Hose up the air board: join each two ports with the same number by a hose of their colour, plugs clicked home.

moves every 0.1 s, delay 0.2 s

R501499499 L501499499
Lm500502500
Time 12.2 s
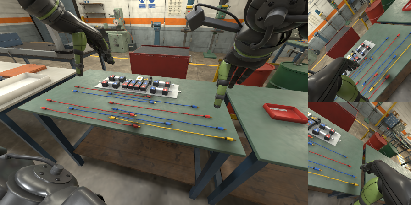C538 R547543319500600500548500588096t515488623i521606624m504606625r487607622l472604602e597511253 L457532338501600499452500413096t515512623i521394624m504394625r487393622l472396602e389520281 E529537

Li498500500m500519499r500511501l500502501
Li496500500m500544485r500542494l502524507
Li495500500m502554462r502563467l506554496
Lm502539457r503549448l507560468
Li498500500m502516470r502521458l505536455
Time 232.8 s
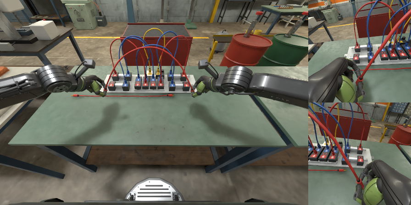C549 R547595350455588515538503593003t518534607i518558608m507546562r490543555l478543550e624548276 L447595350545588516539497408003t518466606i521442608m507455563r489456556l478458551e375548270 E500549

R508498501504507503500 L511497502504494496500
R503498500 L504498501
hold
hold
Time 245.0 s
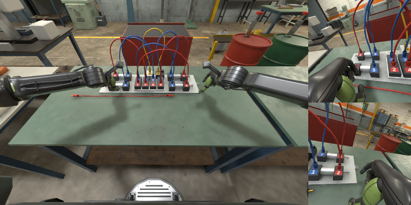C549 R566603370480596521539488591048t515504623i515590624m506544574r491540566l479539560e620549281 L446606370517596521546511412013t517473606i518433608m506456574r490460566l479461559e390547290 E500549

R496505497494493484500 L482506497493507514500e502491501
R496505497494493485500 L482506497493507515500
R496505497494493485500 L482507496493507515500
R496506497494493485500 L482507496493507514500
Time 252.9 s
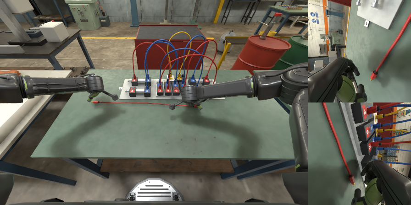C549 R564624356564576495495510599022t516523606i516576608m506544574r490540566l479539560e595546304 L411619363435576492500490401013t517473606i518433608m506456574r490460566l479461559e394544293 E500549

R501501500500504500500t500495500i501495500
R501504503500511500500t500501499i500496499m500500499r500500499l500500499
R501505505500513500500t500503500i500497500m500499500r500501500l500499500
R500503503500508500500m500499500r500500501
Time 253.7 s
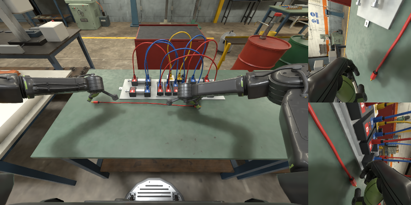C549 R564626357563576485510511599013t517526606i517566608m506543574r490540566l479539559e590548306 L411619363435576492500490401013t517473606i518433608m506456574r490460566l479461559e394544293 E500549

R501502499500498500500 L502521501500499500500
R501506499500498500500 L503529501
R500509500 L503522501
R500510499 L502513500
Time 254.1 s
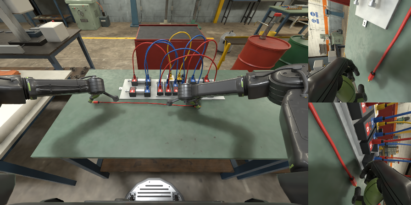C549 R564627357563576487508511599013t518527606i518566608m506544574r490540566l479539559e591549306 L412627364436576491501489401013t517473606i518433608m506456574r490460566l479461559e396549296 E500549

R500509498 L500509499
R500507498 L500506498
hold
L501501499
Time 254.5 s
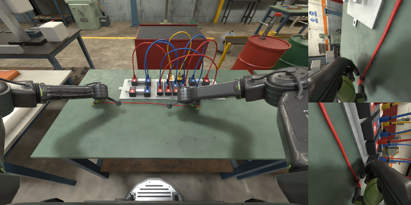C549 R564631357563576487508511599013t518527606i517566607m506544574r490540566l479539559e589551307 L412632364435576492501489401013t517473606i518433608m506456574r490460566l479461559e397552296 E500549

Rt500505500i500496501 Lt500496500i500505500
hold
R501502499i501495501 Lt501496500i501505500
Rt500502500i501495500 L500501498i501505500
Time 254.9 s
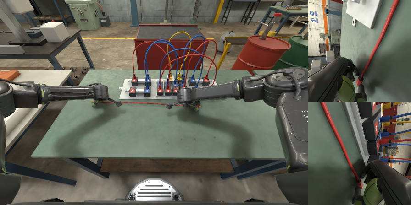C549 R564631357563576487508510599009t518530606i518564608m506544574r490540566l479539559e589551307 L412632364436576492501490401009t517470606i518436608m506456574r490460566l479461559e397552297 E500549

Ri501495500 Lt500498500i500505500
Rt500502500i501495500 Lt500498500i500505500
Rt500503500i500499500 Lt500503500i500502500
Rt500501499i500498499 Lt501497497i501505497m500500499r500500499l500500499
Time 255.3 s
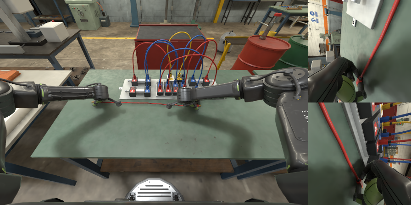C549 R564631358563576488508510599005t517532607i518560608m506544574r490540566l479539559e589551307 L412632364436576492501490400004t517468607i518440608m506456574r490460566l479461559e397552297 E500549

Rt501507496i502492496m500500497r500500498l500500498 Lt501489494i502510494m500500497r500500497l500500497
Rt502513492i503486492r500500497 Lt502484492i503514491m500500497
Rt502515491i503485491m500500497r500500497l501500497 Li503514492m500500497r500500497l501500497
Rt502516491i502485492m500500497r500500497 Lt502484492i503515492m500500497r500500497
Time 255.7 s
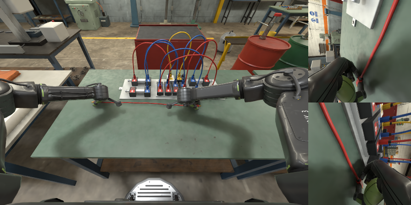C549 R564631358563576487508510599003t518533606i519560607m506544573r490540564l479539558e589551307 L412632364436576492501490401003t518467606i518442607m506456572r490460564l479460557e397552297 E500549

R500503497m500500497r500500497l501501498 Lm500500497r500500497l501499498
Rm500500497r500500497l500500498 L500501498t501484491m500500497r500500497l500499498
Rm500500497r500500497l500500498 Lm500500497r500500497l500500498
Lm500500497l500500498
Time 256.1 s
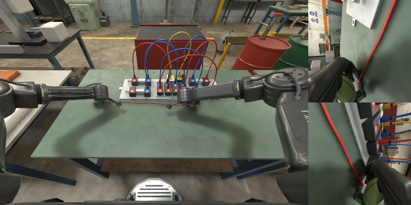C549 R564631358563576487508510599003t518534606i518559607m506544569r490540561l479540555e589551307 L412632364436576492501490401003t518467606i518442607m506456568r490460561l479460554e397552297 E500549

Rm500500497r500501498l500501498 Lm500500497r500499498l500499498
hold
R501499498500500501500t502520487i504482489m500500497r500501498 L501498498500500499500t502480487i504519488m500499498
R500493498t502521486i504481488m500501498l500501499 L502491498501500498500t502479486r499499499l500499499e498494498
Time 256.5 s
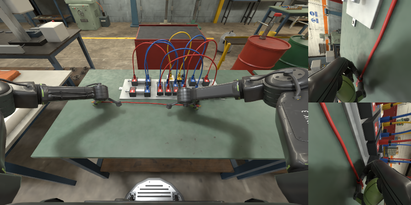C549 R564631358563576487508510599003t518534606i518559607m507544565r490540558l479540553e589551307 L412632364436576492500490401003t518467606i518442607m506456564r490459558l479459552e397552297 E500549

R499484498501499503500t502522486i504480488r500501499 L505481497502501496500i504520488e494489495
R498474498503499507500t502519488i504482490m500501499r499501499l500501499 L508472496502501493500t501483490i503516491m500499499r500499498e490486491
R498472497502500512500t501515491i502486493m500501498r499501498l500501498 L510470495501500489500t501487492i502512493m500499498r500499498l500500499e488486488
R498474497500501515500t501511493i502490495 L512472494499499485500t501489493i502510494m500500499
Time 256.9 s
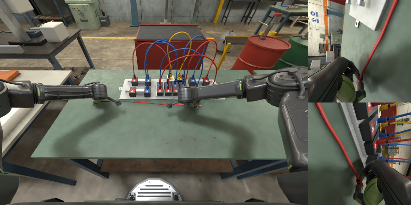C549 R563627357559580490506508599003t518534607i519558608m507545563r490542557l478541551e593548304 L414627363441580494499492400003t518467607i519442608m506455562r490458556l478458551e394549293 E500549

R498477497499501517500m500500499r500502499 L512476494498499483500r500498500
R498479498499501517500m500499501l500500501 L512479495498499483500m500500501
R498482498499501517500 L512482495497498483500
R498483498499501518500 L512483495497498483500
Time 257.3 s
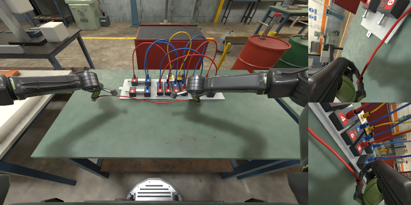C549 R561617356541591489505510599003t518534607i520558608m507546561r490543555l478542550e604543298 L419617361459591492498491400003t518467607i519442608m506455561r490457555l478458550e387544288 E500549

R498483497499502518500 L512483494498498483500
R497483496500503517500 L514482493499497483500
R496483496500504517500 L517483493500495483500
R495485496501505517500 L518485493500494483500e496498494
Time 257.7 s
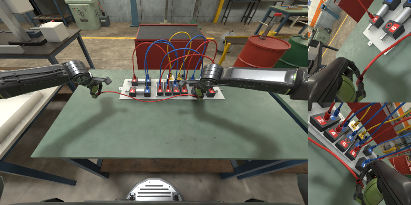C549 R559610355515598487505513599003t518534607i519558608m507545562r490544555l478542551e612543290 L426610359483598488499488401003t518467607i520442608m506454562r490456556l478458550e383543282 E500549

R494486496501506516500 L520486493500493484500
R493487495501507515500 L521486493501491484500
R492487495502508515500 L522487492502491485500
R492488495503509514500 L521488492502491485500
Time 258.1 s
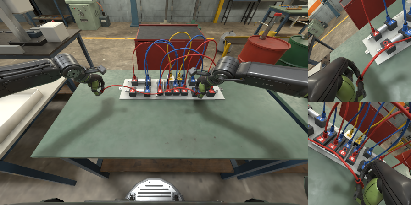C549 R556604354490599488509513599003t518534607i519558608m507545562r490544555l478542551e617544284 L435603357509599488506487401003t518467607i520442608m506454562r490456556l478458550e381543279 E500549

R493489495504509513500 L520489492503490486500
R494490496505510513500 L519490492505489487500
R495491496507511511500 L517492493506488489500
R495493496508511509500 L515493494507487491500
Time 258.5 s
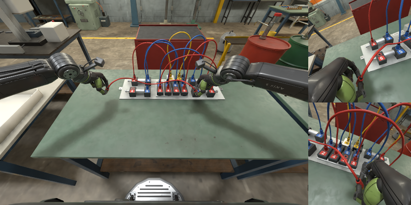C549 R552599353468595496520511597003t518534607i519558608m507545562r490544555l478542551e621546279 L445598354532595495518489402003t518467607i520442608m506454562r490456556l478458550e379544277 E500549

R496494496508512508500 L514493494508487492500
R496494496508512508500 L513494494508487492500e501501501
R496495496508511507500 L512494495508488492500
R497496496506509506500 L511495496507490494500
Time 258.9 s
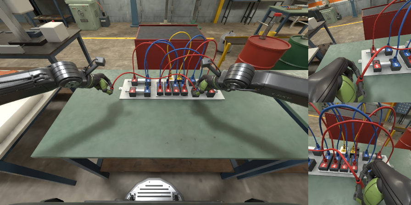C549 R549596352456589513536504593003t518534607i519558608m507545562r490544555l478542551e624548276 L452596352544589512535496407003t518467607i520442608m506454562r490456556l478458550e378546276 E500549

R498496497504506504500 L507497497504493496500
R499498499502503502500 L503498498502497498500
hold
hold
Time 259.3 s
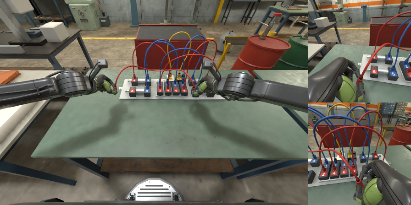C549 R548594352452584525547500589003t518534607i519558608m507545562r490544555l478542551e624550275 L456594351548584526547500412003t518467607i520442608m506454562r490456556l478458550e379547277 E500549

hold
hold
hold
hold
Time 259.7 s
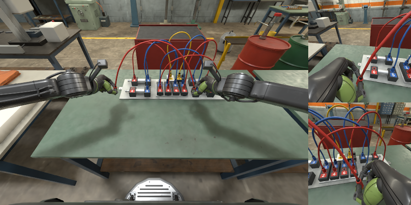C549 R548594352451584525546500589003t518534607i519558608m507545562r490544555l478542551e624550276 L456594351548584526547500412003t518467607i520442608m506454562r490456556l478458550e379547277 E500549

hold
hold
hold
hold
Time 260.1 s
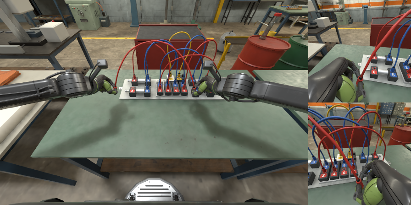C549 R548594352451584525546500589003t518534607i519558608m507545562r490544555l478542551e624550276 L456594351548584526547500412003t518467607i520442608m506454562r490456556l478458550e379547277 E500549

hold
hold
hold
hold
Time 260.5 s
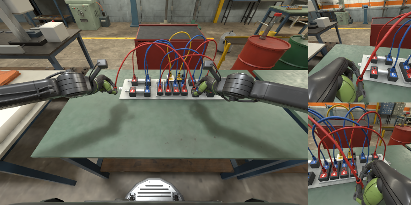C549 R548594352452584525546500589003t518534607i519558608m507545562r490544555l478542551e624550276 L456594351548584526547500412003t518467607i520442608m506454562r490456556l478458550e379547277 E500549

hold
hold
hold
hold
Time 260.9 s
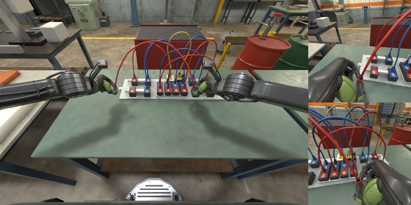C549 R548594352452584525546500589003t518534607i519558608m507545562r490544555l478542551e624550276 L456594351548584526547500412003t518467607i520442608m506454562r490456556l478458550e379547277 E500549

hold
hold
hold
Rt502511494i501490494
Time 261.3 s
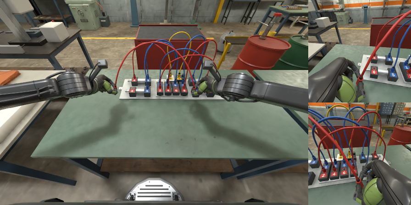C549 R548594352452584525546500589003t518534607i519558608m507545562r490544555l478542551e624550276 L456594351548584526547500412003t518467607i520442608m506454562r490456556l478458550e379547277 E500549

hold
hold
hold
hold
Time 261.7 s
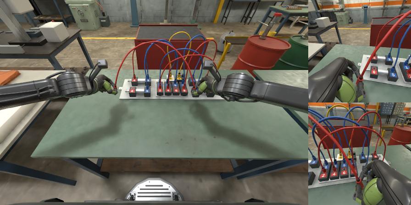C549 R548594352452584525546500589003t519533607i518558608m507545562r490544555l478542551e624550276 L456594351548584526547500412003t518467607i520442608m506454562r490456556l478458550e379547277 E500549

hold
hold
hold
R496499502501504500500 L499501503501499500500
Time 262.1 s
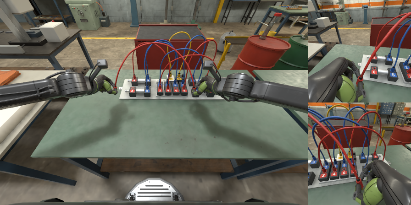C549 R548594352452584525546500589003t519533607i518558608m507545562r490544555l478542551e624550276 L456594351548584526547500412003t518467607i520442608m506454562r490456556l478458550e379547277 E500549

R491501505502509500500t501510495i502491495e490499517 L499502507501498500500t502490495l500500501
R485503508503512500500e481500527 L498504511501497500500
R482503511504515501500t500510495i501492495e477502531 L496505515502496501500i500509495r499501500
R481504512505517501500t500509495i501492495 L496506516502496501500
